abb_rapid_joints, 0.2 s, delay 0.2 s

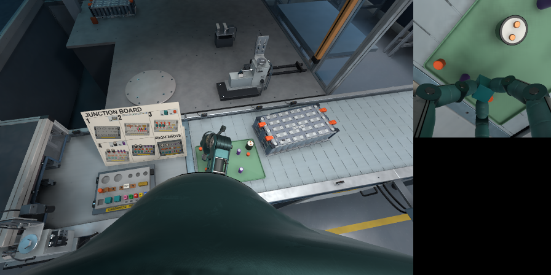R joints 14 1 105 22 -72 146, 442 -54 81, 1 -1 -100, -94 -33 0, 22, tips 0 -16 150, 18 10 151, -18 10 152. Torso joints 827. Base. Camera 97 -6 855, 50 -4 -87, -8 -100 0
MoveAbsJ [14.4,1.3,105.1,21.9,-72.4,145.8], vmax, fine, tool0;
g_MoveTo 21.7;
Set_thumb [0.0,-16.5,150.0];
Set_index [17.6,10.1,151.2];
Set_middle [-17.9,10.4,151.6];
Set_torso [827.3];
Set_base [0.0,0.0,0.0];

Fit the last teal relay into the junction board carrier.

MoveAbsJ [0.5,-3.6,113.7,21.2,-75.6,148.2], vmax, fine, tool0;
g_MoveTo 6.9;
Set_thumb [0.0,-12.2,148.0];
Set_index [5.6,4.1,145.2];
Set_middle [-5.6,3.3,145.4];
